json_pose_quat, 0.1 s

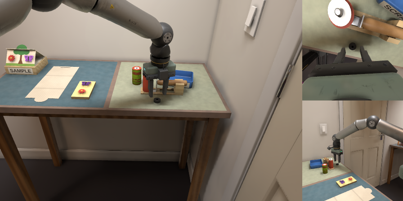R 445 -541 44, 0 0 -100, 36 -93 0, 46. Base. Camera -255 -507 466, 84 -1 -55, 1 -100 4
{"arm": {"position": [0.445, -0.541, 0.044], "rotation": [0.001, -0.983, -0.184, -0.002], "gripper": 0.046}, "base": [0.000, 0.000, 0.000]}

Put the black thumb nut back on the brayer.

{"arm": {"position": [0.445, -0.541, 0.035], "rotation": [0.001, -0.983, -0.183, -0.002]}}
